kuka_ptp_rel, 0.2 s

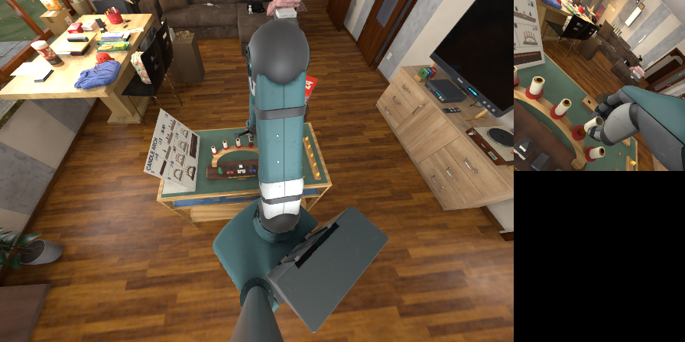R joints 30 22 136 -15 1, 457 -212 1042, 3 0 -100, 85 -52 2, 12, tips 15 34 124, 24 62 125, 7 61 125. Torso joints 775. Base. Camera -9 131 1709, 38 -31 -87, -63 -77 0

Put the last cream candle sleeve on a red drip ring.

PTP_REL {A1 -0.01, A2 1.01, A3 -0.14, A4 -0.87, A5 0.01}
GRIP(0.0)
